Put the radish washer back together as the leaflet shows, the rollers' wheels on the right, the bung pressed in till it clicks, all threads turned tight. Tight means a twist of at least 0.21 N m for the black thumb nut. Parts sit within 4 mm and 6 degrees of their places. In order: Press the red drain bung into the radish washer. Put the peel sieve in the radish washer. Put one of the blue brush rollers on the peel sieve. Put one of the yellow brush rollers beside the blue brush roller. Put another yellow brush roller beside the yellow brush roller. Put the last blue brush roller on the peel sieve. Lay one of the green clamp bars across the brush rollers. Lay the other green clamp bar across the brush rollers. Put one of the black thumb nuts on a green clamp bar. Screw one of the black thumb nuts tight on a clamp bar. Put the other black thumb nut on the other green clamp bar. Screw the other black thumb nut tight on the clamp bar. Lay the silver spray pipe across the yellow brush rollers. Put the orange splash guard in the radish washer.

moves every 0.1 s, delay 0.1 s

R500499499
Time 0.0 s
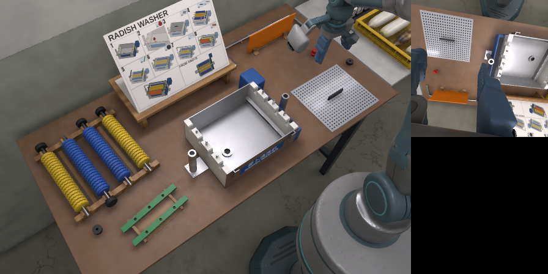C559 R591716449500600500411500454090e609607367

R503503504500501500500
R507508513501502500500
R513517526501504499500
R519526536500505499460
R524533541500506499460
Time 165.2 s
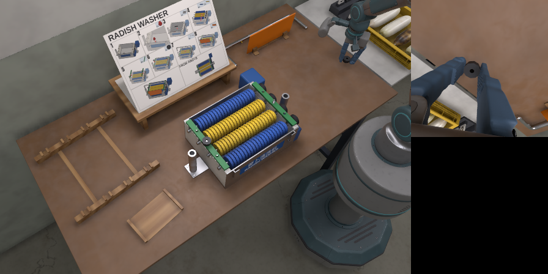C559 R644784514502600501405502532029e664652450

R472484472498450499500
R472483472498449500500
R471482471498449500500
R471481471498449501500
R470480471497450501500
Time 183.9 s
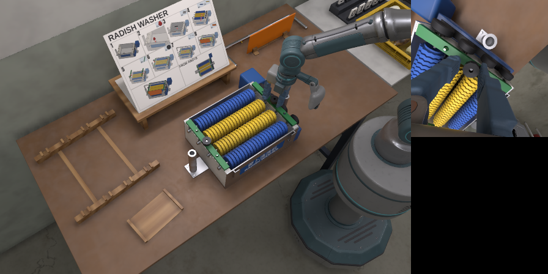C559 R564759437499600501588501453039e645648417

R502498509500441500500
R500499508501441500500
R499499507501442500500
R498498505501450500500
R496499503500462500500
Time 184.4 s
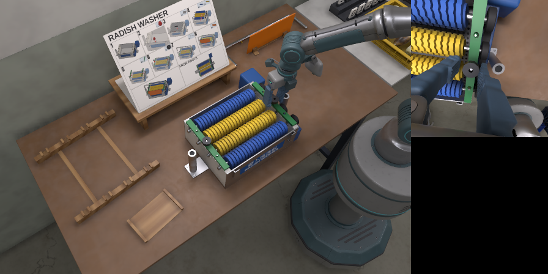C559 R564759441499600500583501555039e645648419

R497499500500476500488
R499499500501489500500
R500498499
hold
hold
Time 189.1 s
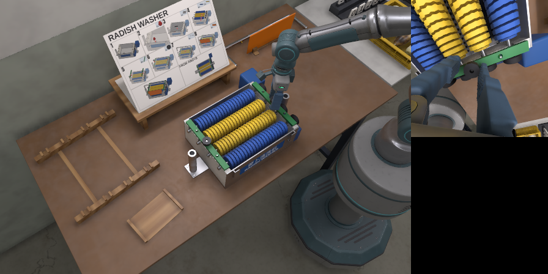C559 R560759443498600499506501600039e642649420

hold
R500499500500494500500
R499499501500483500500
R497499501500469500500
R495499499501455500500
R494498497501446500500
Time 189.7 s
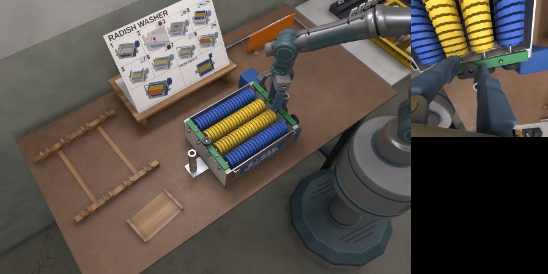C559 R559759443499600499481501598039e641650420

R494498495500442500500
R496499493500441500500
R497499492500441501500
R499498491500441501500
R501498491500441500500
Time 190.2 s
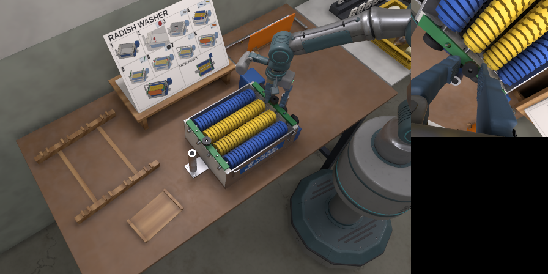C559 R556759440500600500405500532039e638650420

R503499491500441500500
R504499492500441500500
R506499493500441500500
R507498494500441500500
R508498495500441500500
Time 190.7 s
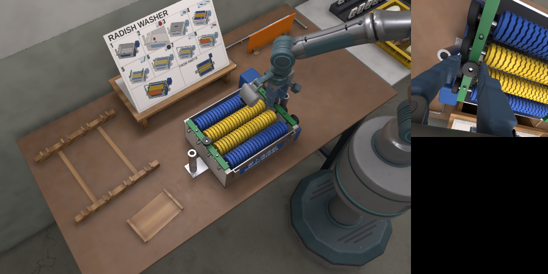C559 R557760436500600500429500430039e640650418

R510499497500441499500
R510499499500441499500
R510499501500441499500
R510499502500441500500
R509498504500440500500
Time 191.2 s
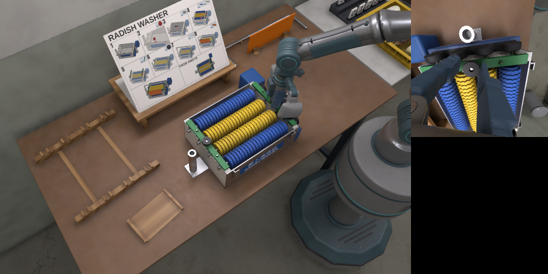C559 R561759435500600501530501405039e643648417

R507498506500440500500
R506499507501441500500
R504499507501441500500
R502499508501441499500
R500499508501442499500
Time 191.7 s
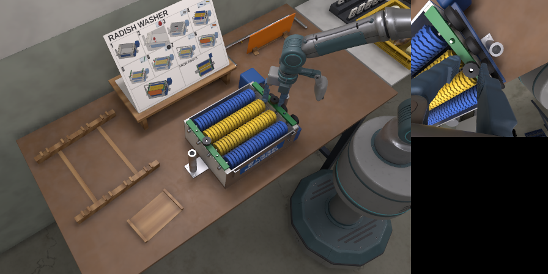C559 R564759438499600500599501484039e646648418

R499499508500443500500
R498498506500450500500
R497499503500461500500
R497499500501475501488
hold
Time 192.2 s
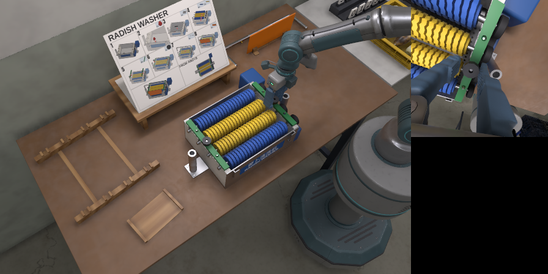C559 R563759442499600500570501571039e644648419

R500498499500498500500
hold
R501498499500507500500
R502498498500518501500
R503498496500532501500
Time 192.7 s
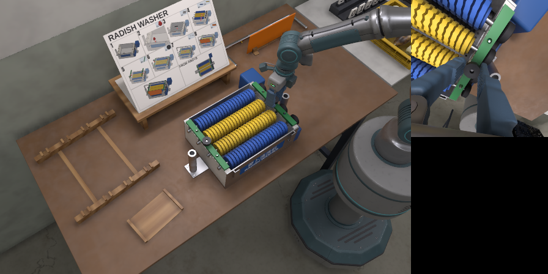C559 R563760442499600500566500576029e643649419

R504498494500546501500
R503498493500555500500
R502498492500559500500
R500498492499560500500
R498498492499560501500
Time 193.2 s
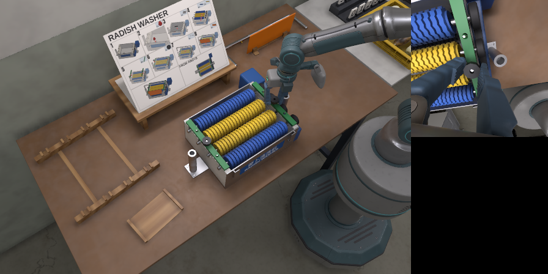C559 R564760439499600501600501502029e645648418

R496498493500560501500
R495498494500560501500
R494498495499559501500
R493498497499559501500
R492498498500560501500
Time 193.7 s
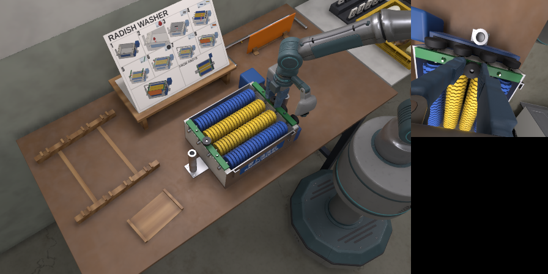C559 R562760436501600501547501412029e643648417

R492498500500560501500
R492498502500560502500
R493498504500560502500
R494498505500560502500
R495498506500560501500
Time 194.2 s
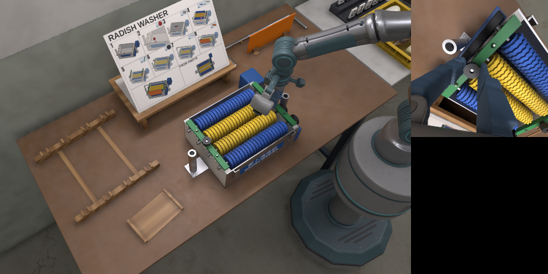C559 R558760436501600500443500418029e640650418

R497498507500559501500
R499498508501559501500
R500498508501560501500
R502498508501560501500
R504498507501560501500
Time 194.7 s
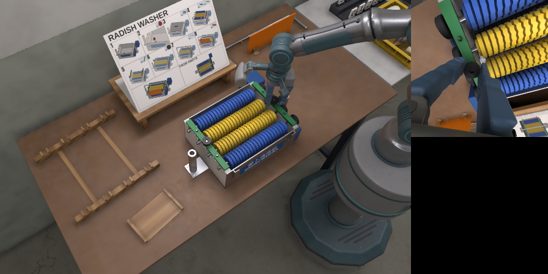C559 R557760439500600499401500514029e638650420

R505498506500560500500
R507498505500559500500
R507498503501557500500
R507498502501550500500
R506498500500539500500
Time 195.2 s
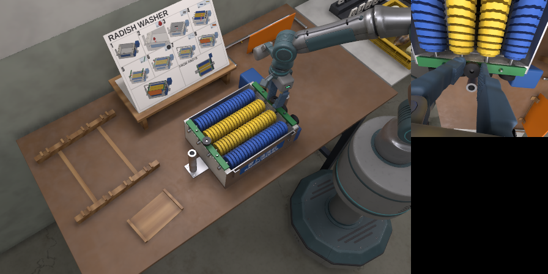C559 R559760442499600499467500594029e641650420

R504498500500524500500
R502498500500510500500
hold
hold
R501498499500500500510
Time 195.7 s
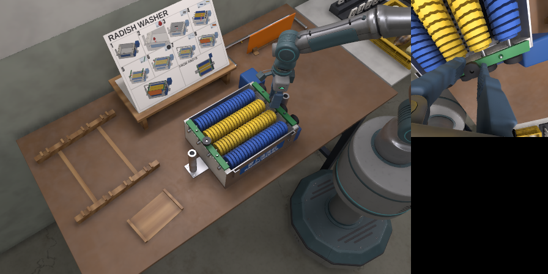C559 R560760443498600499506501600029e642649420

hold
hold
hold
R501498499500498500500
R500499500500490500500
R499499501500479500500
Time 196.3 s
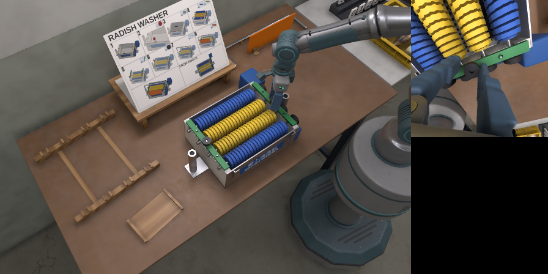C559 R560760443498600500505501600039e642649420

R497499501500465500500
R495498499500454500500
R494498497500448500500
R495498495501447500500
R496499493501446500500
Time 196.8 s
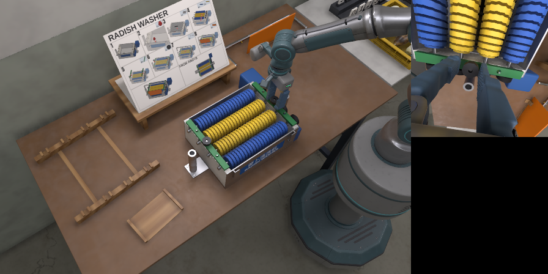C559 R558760442499600499441500581039e639650420

R498499492500446500500
R499499492499446500500
R500498492499447501500
R502499492500447501500
R504499492500446500500
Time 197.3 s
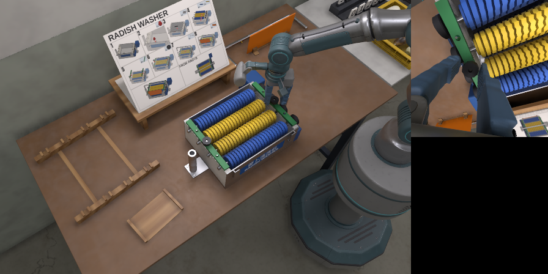C559 R556760439500600499400500495039e638650419

R505499493500446500500
R506498494500446500500
R507498495500447500500
R508498496500450500500
R507499499500460500500
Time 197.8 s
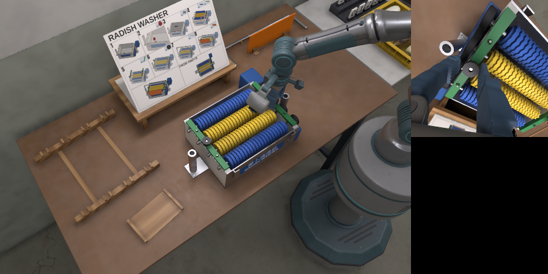C559 R558760435500600500451500413039e640649418

R506499501500472500487
R504499501500485500500
hold
hold
R501499500500502499500
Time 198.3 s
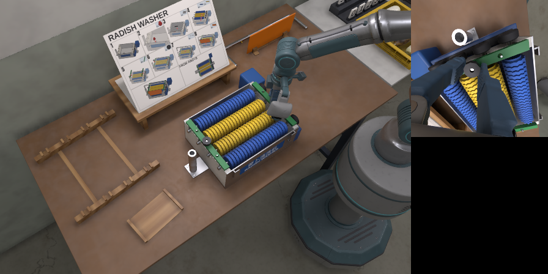C559 R560760435499600500494500400029e642649417

R500499500500510499496
R499499501500521500500
R497499501500534500500
R496499502500544500500
R496499503500550500500
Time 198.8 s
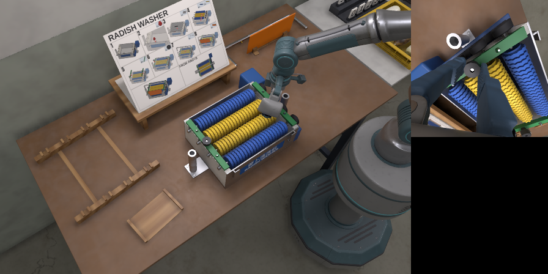C559 R559760436500600500465500406029e641649418

R497499504501551500500
R498499505501551500500
R499499505501552500500
R500499506500552500500
R501499505500551500500
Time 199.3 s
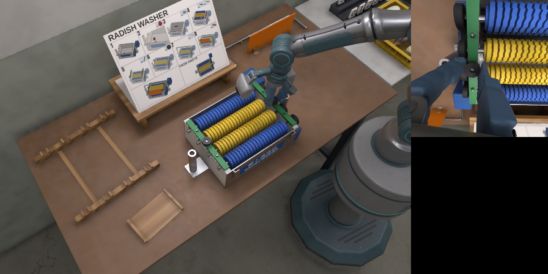C559 R557760438500600499404500474029e639650419

R502499505501550500500
R503499504501548500500
R503499503500539500500
R503499502500528500500
R502499500500515500500
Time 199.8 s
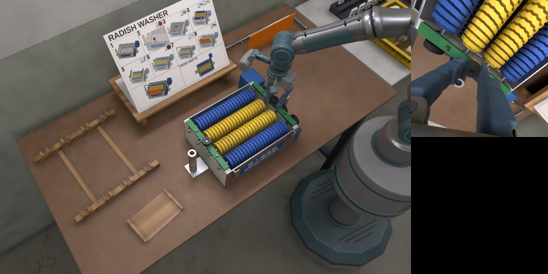C559 R558760441499600499418500557029e639650420

R501499500500506500500
hold
hold
R501499499500505500500
R501499500500509500500
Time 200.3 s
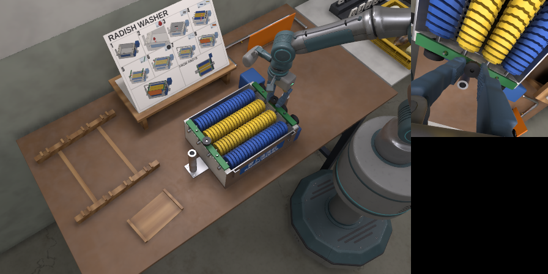C559 R558760441499600499426500568029e639650420

R501499500500507500500
hold
hold
R500499499500501500513
hold
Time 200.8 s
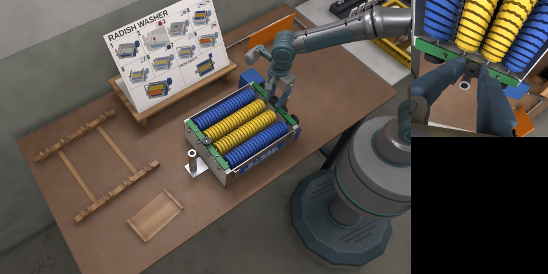C559 R558760442499600499432500573029e639650420

hold
hold
R502498500
R501498501
R499497502
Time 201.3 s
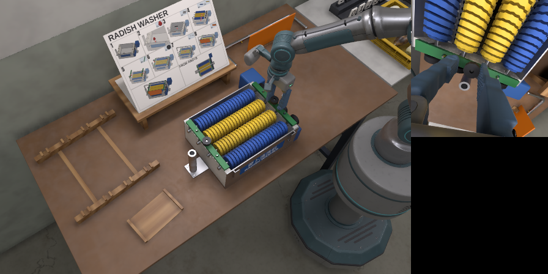C559 R558760442499600499433501574042e639650420

R499489502
R501481501
R502479503501499500500
R502483508501496500500
R502491522500490499500
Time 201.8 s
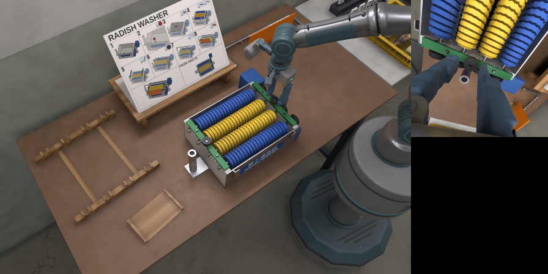C559 R557753443499600500432500573042e641649420

R502496538500484498522
R503499552500477497500
R503500560500471497500
R504500563500467498500
R505499563500465498500
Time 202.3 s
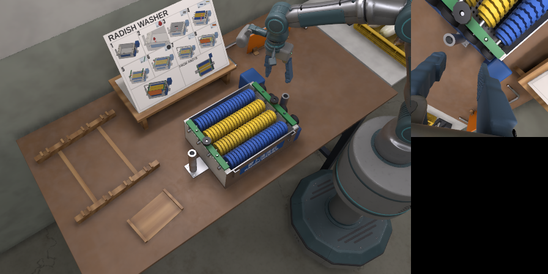C559 R557752468504600499409504541064e636653428

R505497561500464499500
R505497559499463499500
R504497556499462500500
R503497554499461500500
R502496551499461500500
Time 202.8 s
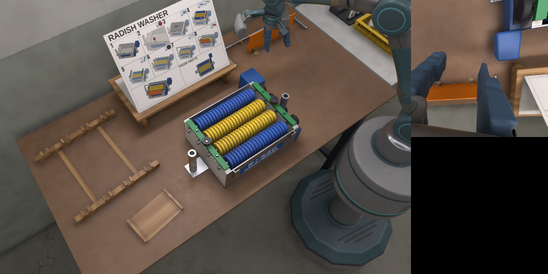C559 R559751500505600500404505473064e630660444

R502496549499460501500
R502497547499459501500
R502498545499459501500
R501500543499459501500
R502502542499459501500
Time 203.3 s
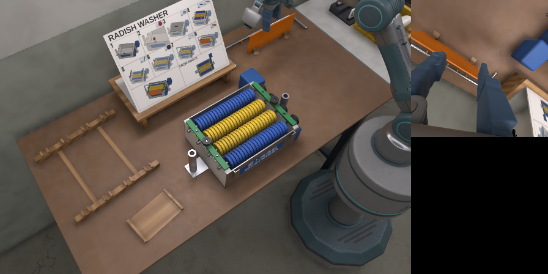C559 R558751526503600501448502415064e625671458

R505505541499459501500
R507508540499459501500
R510513539499459501500
R513517537499460501500
R516519533499465500500
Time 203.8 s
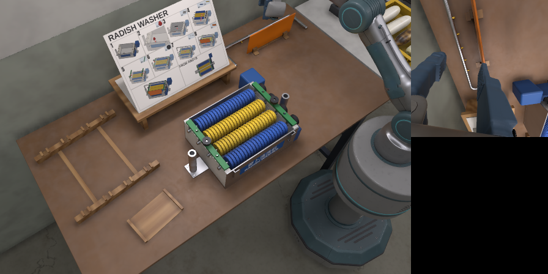C559 R561756548501600500522499402064e622687474

R518518528499471500500
R515516520499479500500
R511511512499487500500
R505505504
R502501500
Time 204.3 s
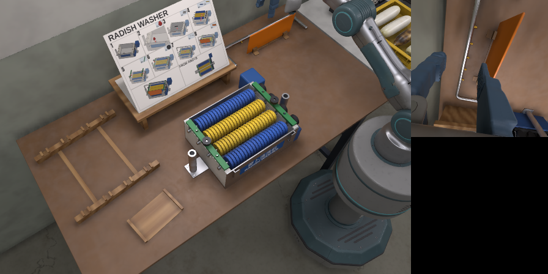C559 R568764560501600497559497419064e623700484

R501499498501500500500
hold
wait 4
R501499498
hold
hold
